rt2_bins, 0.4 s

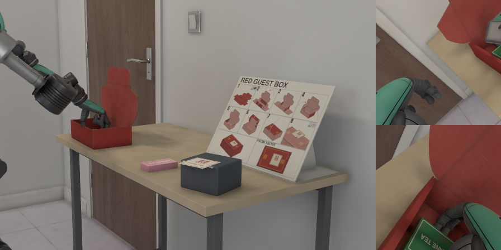R 526 43 777, 0 0 -100, 100 -7 0, 50, tips 16 12 124, 24 78 125, 6 77 125, -10 43 56, -22 42 50. L 442 275 894, 1 -1 -100, -98 18 -1, 79, tips 15 0 124, 24 -94 125, 7 -94 125, -10 -40 66, -21 -39 59. Base. Camera -263 -1647 1146, 58 80 -18, 81 -59 1

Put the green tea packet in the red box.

0 128 128 127 128 128 128 162 126 128 128 128 128 128 128 128 128 128 128 128 128 128 128 128 128 128 128 128 128 44 128 128 128 128 128 128 128 128 128 128 128 128 128 128 128 128 128 128
